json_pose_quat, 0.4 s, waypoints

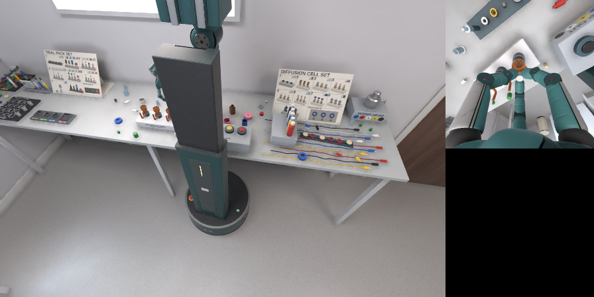R 148 302 197, 0 -1 -100, -89 -45 0, 10, tips 0 -12 152, 11 6 152, -13 7 152. Base. Camera -715 -316 986, 58 20 -79, 29 -96 -3
{"arm": {"position": [0.148, 0.302, 0.197], "rotation": [0.001, 0.853, -0.523, 0.003], "gripper": 0.010, "thumb": [0.000, -0.012, 0.152], "index": [0.011, 0.006, 0.152], "middle": [-0.013, 0.007, 0.152]}, "base": [0.000, 0.000, 0.000]}

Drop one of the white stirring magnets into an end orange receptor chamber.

{"arm": {"position": [0.139, 0.315, 0.182], "rotation": [0.000, 0.856, -0.518, 0.002], "gripper": 0.000, "thumb": [0.000, -0.004, 0.148], "index": [0.000, 0.000, 0.146], "middle": [-0.003, 0.002, 0.146]}}
